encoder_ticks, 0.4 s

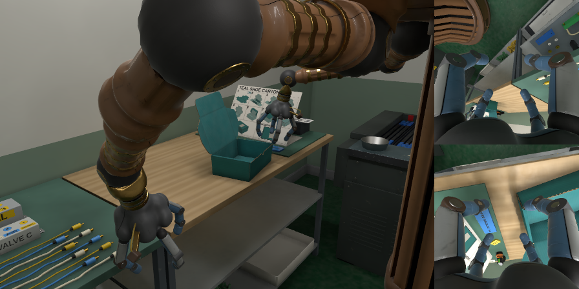R joints 76 76 -103 98 71 -67 -10, 667 -503 116, 21 5 -98, 79 58 20, 107, tips 0 -63 179, 62 2 179, -1 63 181, -63 0 179. L joints 96 98 -127 121 102 -40 -86, 424 467 129, 14 -38 -92, 12 92 -36, 109, tips 0 64 179, 64 0 179, 0 -64 179, -65 0 179. Torso joints 463. Base. Camera -146 939 642, 59 -73 -33, -78 -62 -1
2914,2913,872,3160,2861,1288,1929,107,0,-63,179,62,2,179,-1,63,181,-63,0,179,3138,3158,605,3426,3203,1598,1075,109,0,64,179,64,0,179,0,-64,179,-65,0,179,463,0,0,2048

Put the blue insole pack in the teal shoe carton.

2788,2932,900,2896,2976,1220,1695,109,0,-65,179,64,0,179,0,64,179,-64,0,179,3138,3157,604,3426,3203,1598,1074,110,0,65,179,65,0,179,0,-65,179,-65,0,179,463,0,0,2048
